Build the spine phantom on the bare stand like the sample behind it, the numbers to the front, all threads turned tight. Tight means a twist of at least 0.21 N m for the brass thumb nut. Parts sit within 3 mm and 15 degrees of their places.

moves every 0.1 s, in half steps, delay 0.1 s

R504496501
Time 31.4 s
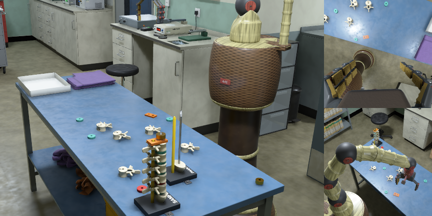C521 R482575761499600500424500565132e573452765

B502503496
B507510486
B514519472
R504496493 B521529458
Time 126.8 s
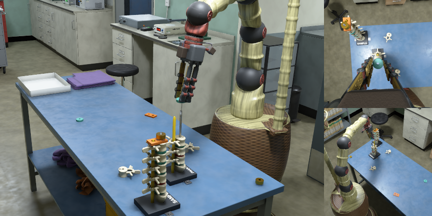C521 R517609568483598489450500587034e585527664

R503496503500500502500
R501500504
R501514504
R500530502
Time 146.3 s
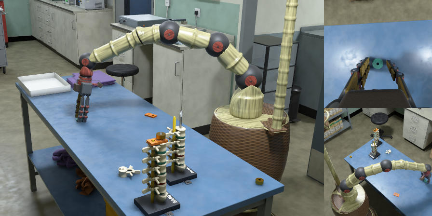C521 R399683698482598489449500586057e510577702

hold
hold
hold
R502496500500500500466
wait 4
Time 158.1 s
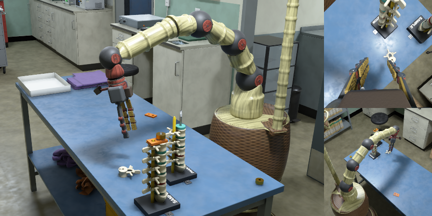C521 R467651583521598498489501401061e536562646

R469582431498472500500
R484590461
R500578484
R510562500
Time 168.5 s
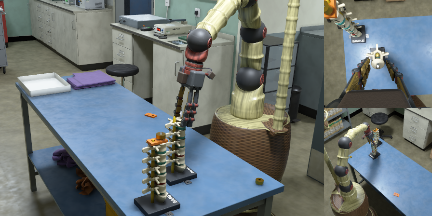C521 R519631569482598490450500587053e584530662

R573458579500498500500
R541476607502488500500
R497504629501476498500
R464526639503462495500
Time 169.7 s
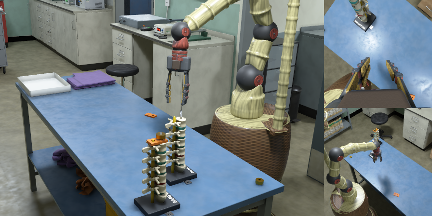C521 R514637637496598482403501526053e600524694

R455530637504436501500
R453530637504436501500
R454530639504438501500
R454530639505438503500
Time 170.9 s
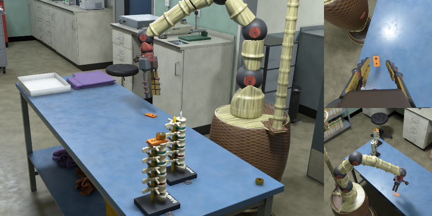C521 R486658716512599490439499421053e565533706

R497578511
R502564493
R505556488
R503550489
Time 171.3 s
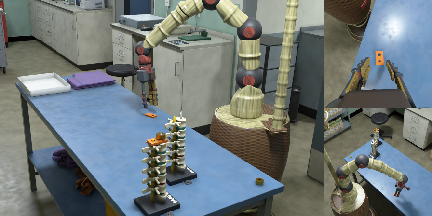C521 R485674721512599491441500420053e556539709

R504542491
R502526493
hold
R502496500
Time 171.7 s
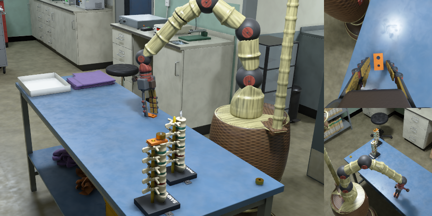C521 R485683719512599492441500420053e552543709

hold
hold
hold
R501498498
R501498496
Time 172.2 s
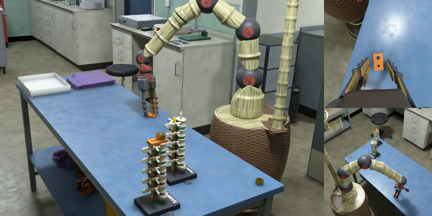C521 R485683719511599492441500420053e552542709

hold
hold
hold
R504496499500500500466
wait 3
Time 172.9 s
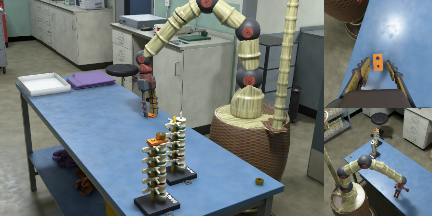C521 R485683719511599492441500420053e552543709

hold
hold
hold
hold
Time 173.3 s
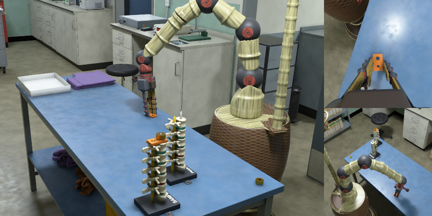C521 R485683719511599492441500420031e552543709

hold
hold
hold
hold
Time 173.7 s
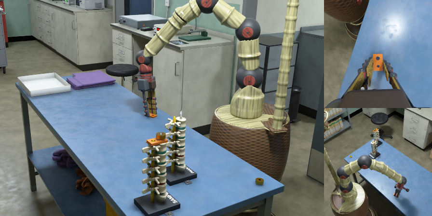C521 R485683719511599492441500420031e552543709

R501472498
R502444491
R506414474
R514404449500504500500
R518408415500518500500
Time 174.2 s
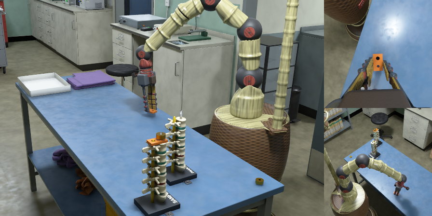C521 R485674717511599492440500420031e558538707

R522420390500534500500
R525432374500550498500
R526436370498560499500
R528438372498566499500
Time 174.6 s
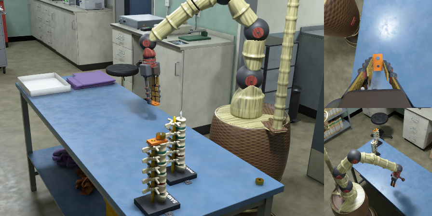C521 R489658697508599491425500434031e571531699

R526438372498566500500
R526438372498568500500
R524438371498568500500
R524440373498566499500
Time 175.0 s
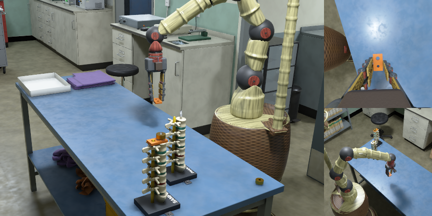C521 R494646672503599488404500473031e583526694

R524438373496566499500
R524438373496566501500
R524436373498566500500
R525438374498566500500
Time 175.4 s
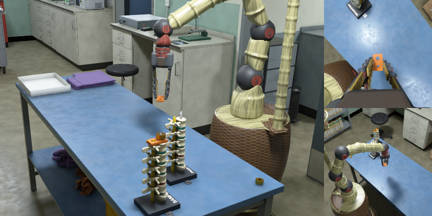C521 R499634646497599487402499518031e591524691

R525440374498568499500
R524438373498568500500
R524436373498566500500
R526440370498560500500
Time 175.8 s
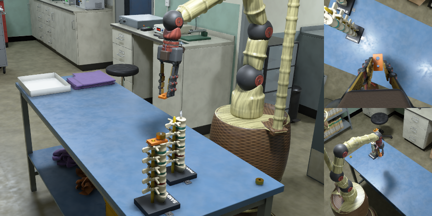C521 R505622620491599490420499560031e592523687

R526444370496552501500
R525454368496536501500
R525464368498520499500
R526480372498508499500
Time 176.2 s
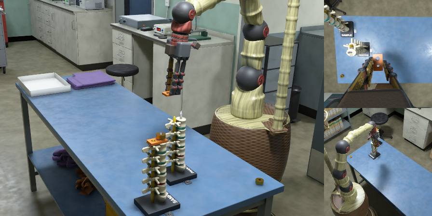C521 R510611594487599494446499584031e587524676

R524490381
R519498409
R514498439
R508498473
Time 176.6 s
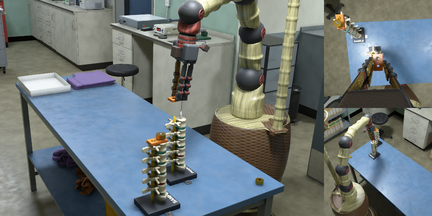C521 R515609570488599494450499586031e582528662

hold
R501498504
hold
hold
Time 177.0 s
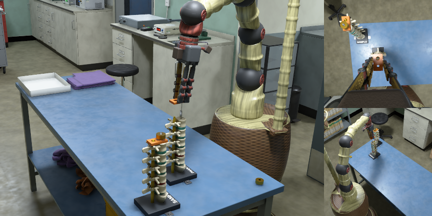C521 R516609566488599493449500586031e581529660

hold
hold
hold
R501496506
hold
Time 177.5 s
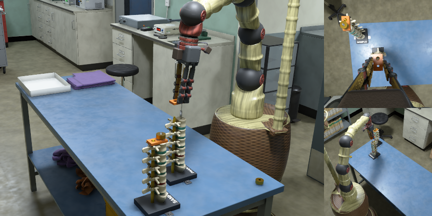C521 R516610566488599493449500586031e581529659

hold
hold
R500514502
R501530504500498500500
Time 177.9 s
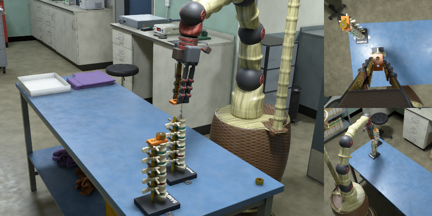C521 R515610567488599493449500586031e581529660

R501536504
R503526503
R502516501
R503512503
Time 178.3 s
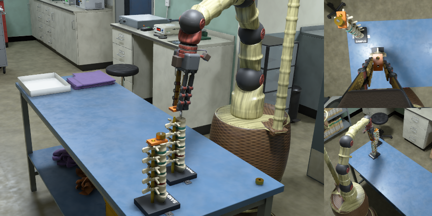C521 R515617567488599493449500586031e580530659

R501510504
R501508504
R500504502
hold
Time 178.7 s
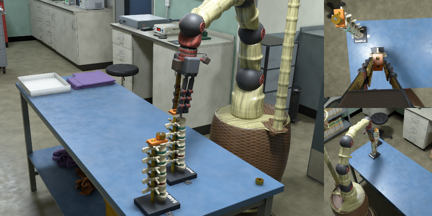C521 R515619567488599493449500586031e580530659

hold
R503496503
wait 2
R501502506492498502500
R502510508484498504500
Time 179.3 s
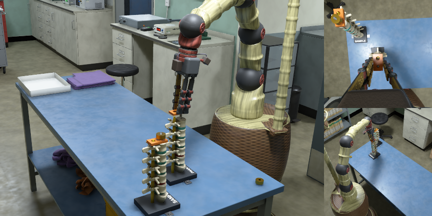C521 R515619567488599493449500586031e580531659

R504514509
R504514507
R503516503500500500500
R501518504502500500500
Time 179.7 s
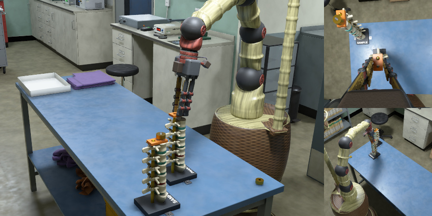C521 R515623567486598485448505585031e582529663

R500510500508500498500
R500506498514502497500
R500504498514502497500
R502500500
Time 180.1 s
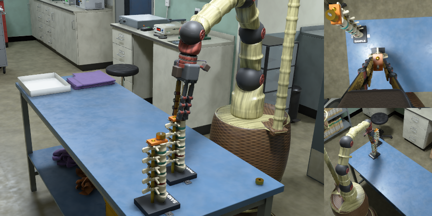C521 R515625567488599492449501586031e580531659

hold
hold
hold
R500498502500500500513
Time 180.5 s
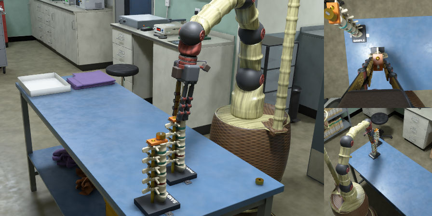C521 R515626567488599493449500586031e580532658

hold
hold
hold
hold
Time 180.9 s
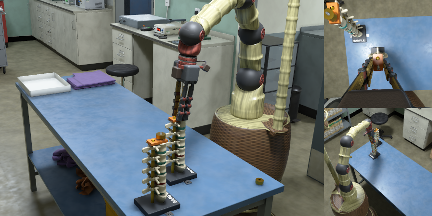C521 R515626567488599493449500586031e579532657

hold
hold
hold
hold
hold
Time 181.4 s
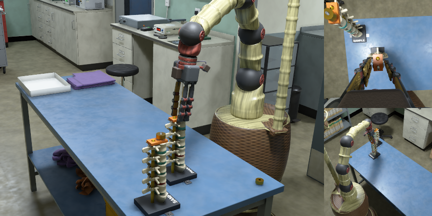C521 R515626567488599493449500586044e579532657

R525484517498500500505
R550472529
R589462542
R613470542502496500500
R629506516503478497500
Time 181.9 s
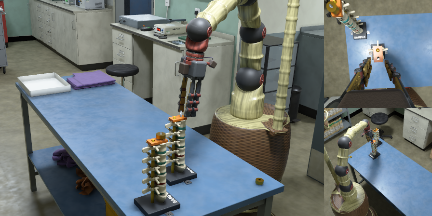C521 R524622571488599492449500586044e586528664

R631546487504460493500
R628574467508446490500
R625580463508442492500
R627578463508440492500
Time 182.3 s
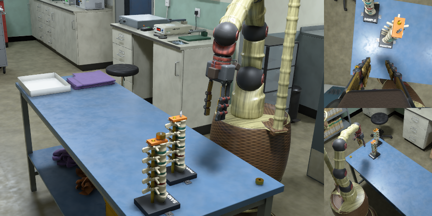C521 R550628571492599493431499572049e593526668

R627578465508438492500
R625580465508438492500
R621586466507442494500
R602598471505458497500
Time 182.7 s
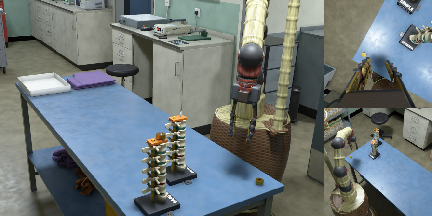C521 R574644563498600498407499538049e597530658

R575604478503476497500
R543592490
R519566495
R504534501
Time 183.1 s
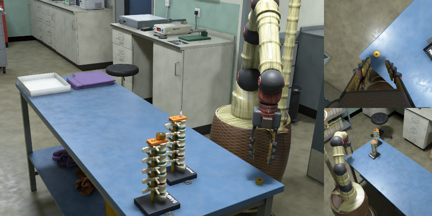C521 R590664558499600501402499518049e600537646

R500512502498500499500
hold
R502496501
hold
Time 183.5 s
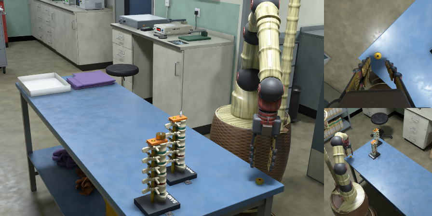C521 R591669558500600500402500518049e600539644

R502506500
R501520496
R500536492
R498542490
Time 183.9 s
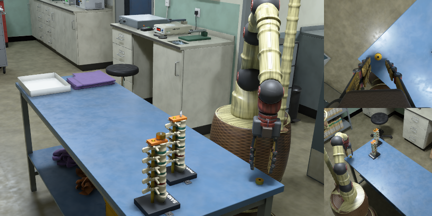C521 R591672557500600500402500518049e600540643

R498542492
R498536492
R501526496
hold
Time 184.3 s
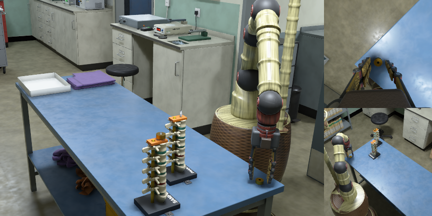C521 R590681555500600501402500518049e599544637

hold
hold
hold
R500498502500500500467
hold
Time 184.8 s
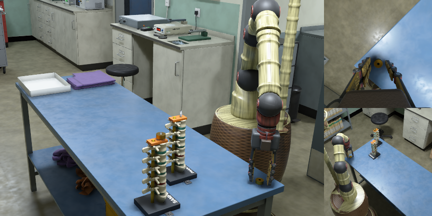C521 R590681555500600500402500518049e599545636

hold
hold
hold
hold
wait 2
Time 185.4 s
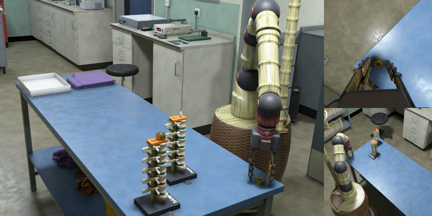C521 R590682555500600500402500518049e599545636

hold
hold
hold
hold
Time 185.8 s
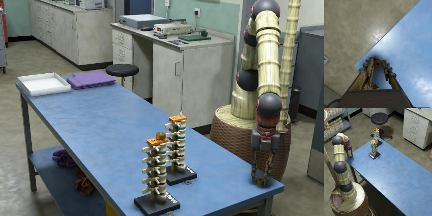C521 R590682555500600500402500518028e599545636

hold
hold
hold
hold
R500468502
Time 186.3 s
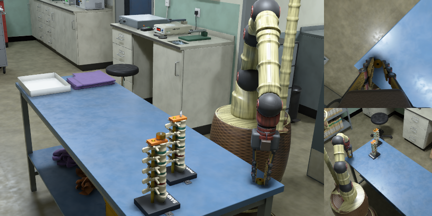C521 R590682555500600500402500518027e599545636

R497438503
R483400504498494500500
R467388510500484500500
R455394511500460500500
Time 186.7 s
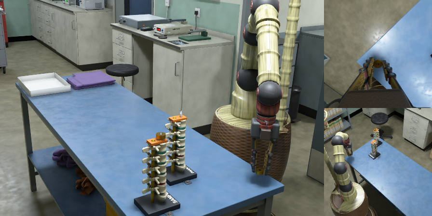C521 R588669555500600500401500516027e599541641

R451414510502436500500
R451430510502422500500
R452436508500420500500
R453440509500422500500
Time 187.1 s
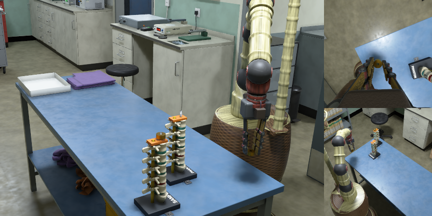C521 R578652557501600500404501473027e596535649

R453438511500422502500
R453438511500420502500
R453438509500420500500
R453440509500422500500
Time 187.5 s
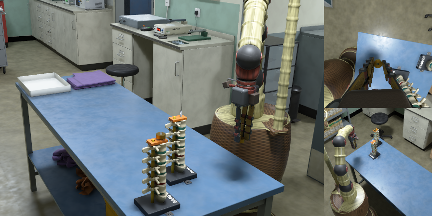C521 R569640559500600500432500426027e594532653

R453442511500422500500
R453440511500420500500
R453438511500420500500
R453438511500420500500
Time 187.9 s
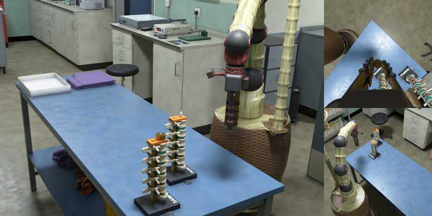C521 R559629560500600500480500402027e592530656

R453440509500422500500
R453442511500422500500
R447444511500422500500
R430444517500430500500
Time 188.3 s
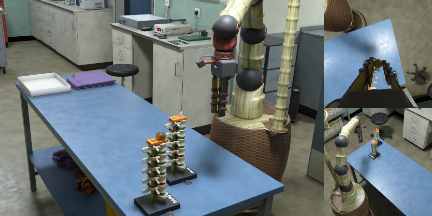C521 R549618562501600500534500406027e589529658

R408444519500442500500
R388454523500464500500
R383470525
R403488524
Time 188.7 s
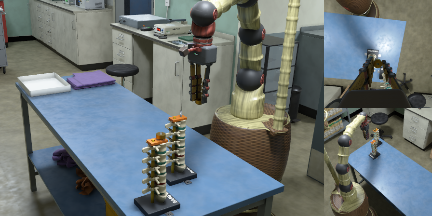C521 R530608565501600500564500423027e583530657

R434496516
R469498510
hold
hold
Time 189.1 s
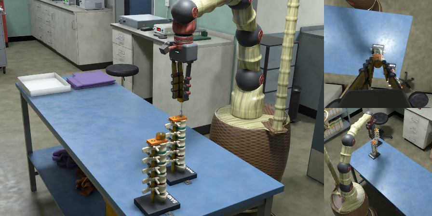C521 R517608568501600500564500423027e576532655

hold
hold
R500514502
R501530504
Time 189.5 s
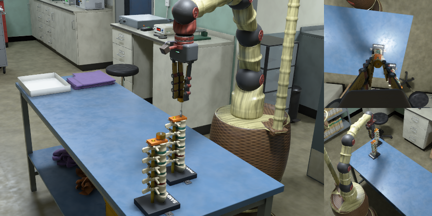C521 R517608568500600500564500423027e576532655

R501536504
R500526502498500500500
R503518503
R503512503
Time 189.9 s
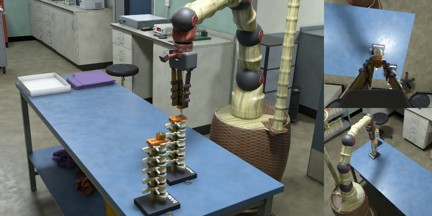C521 R517615567500600500564500423027e576532654

R503508503
R502506501
R500506502
hold
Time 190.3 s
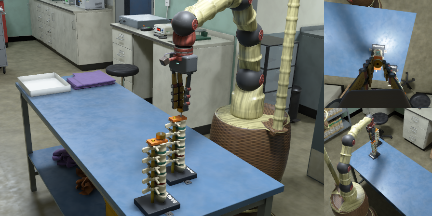C521 R517618568500600500564500423027e576533654

hold
R500502502
R501508504
R501514504
R502512501500508500500
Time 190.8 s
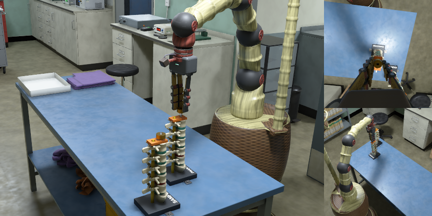C521 R517619568500600500564500423027e576533654

R502508501500546500500
R500502502500588502500
R500500500500614502500
R500500500500620502500
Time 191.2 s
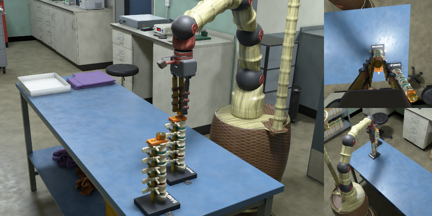C521 R517621568500600500539500408027e576533654

R498500500500620502500
R499500502500620502500
R499500502500620502500
R499500502500622502500
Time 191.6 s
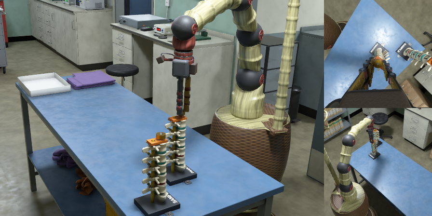C521 R517621568500600500460500409027e575533654

R499500502500622502500
R499500502500622502500
R499500502500620502500
R499500504500620502500
